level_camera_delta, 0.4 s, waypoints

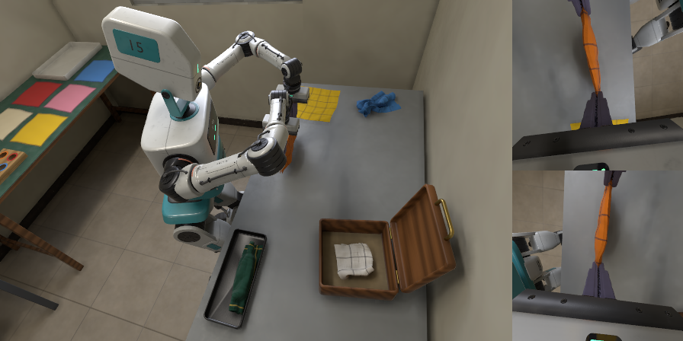R -26 912 825, -3 100 1, 95 4 -31, 2. L 28 912 996, -3 100 1, -95 -3 31, 2. Base. Camera 1052, -11 77 62, 99 15 0

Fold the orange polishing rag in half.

R478492467501499502498 L476492467500499502498
